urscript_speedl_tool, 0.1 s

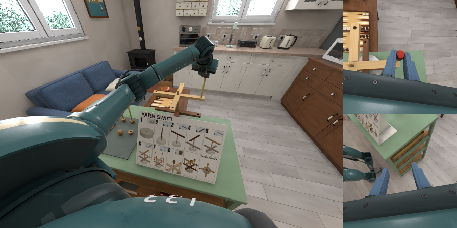R 599 276 80, -54 68 50, 69 0 73, 48. L 186 238 611, 32 73 61, 88 0 -47, 16. Base. Head 34 40. Camera 622, 0 64 77, 100 0 0

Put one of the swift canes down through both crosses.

speedl(in_tool([0.000, 0.000, 0.000, 0.00, 0.00, 0.00]), a=5) # right
rq_move(145) # right
speedl(in_tool([-0.018, 0.000, 0.020, 0.00, 0.00, 0.00]), a=5) # left
rq_move(254) # left
set_base([0.000, 0.000, 0.00])
set_head([0.00, 0.00])
